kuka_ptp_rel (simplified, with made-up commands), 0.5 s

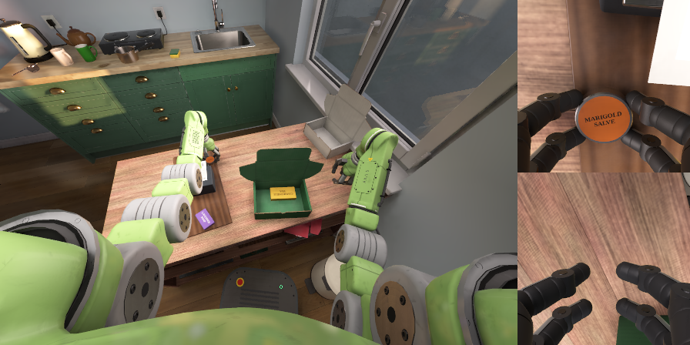R joints 16 -7 66 55 138 134 -62, 549 -299 898, 18 7 -98, -98 1 -18, 22, tips 19 -19 147, 18 19 147, -18 19 147, -18 -19 147. L joints 12 51 -1 42 144 111 64, 659 319 804, 0 0 -100, -38 93 0, 36, tips 19 26 146, 18 -26 146, -18 -23 146, -18 23 146. Torso joints 685. Base. Camera 106 7 1521, 57 5 -82, 9 -100 0

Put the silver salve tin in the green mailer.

R: GRIP(21.7)
L: PTP_REL {A1 0.01, A2 -2.33, A3 4.59, A4 3.79, A5 -4.83, A6 8.93, A7 -4.82}
L: GRIP(20.1)
L: SET_thumb({thumb_x 0.0, thumb_y -1.9, thumb_z -0.9})
L: SET_index({index_x 0.0, index_y 2.0, index_z -1.0})
L: SET_middle({middle_x 0.0, middle_y 2.0, middle_z -1.0})
L: SET_ring({ring_x 0.0, ring_y -1.9, ring_z -1.0})
